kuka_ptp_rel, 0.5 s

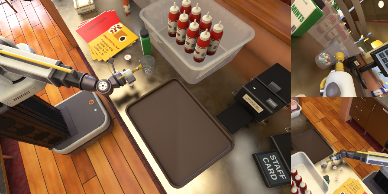R joints 49 81 29 51 102 -48 8, 604 -426 109, 100 -4 6, -7 -38 92, 0. Torso joints 602. Camera 432 -861 735, 15 42 -90, 84 -53 -11

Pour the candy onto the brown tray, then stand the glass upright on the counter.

PTP_REL {A1 3.75, A2 1.38, A3 15.5, A4 15.1, A5 -2.94, A6 -0.94, A7 10.31}
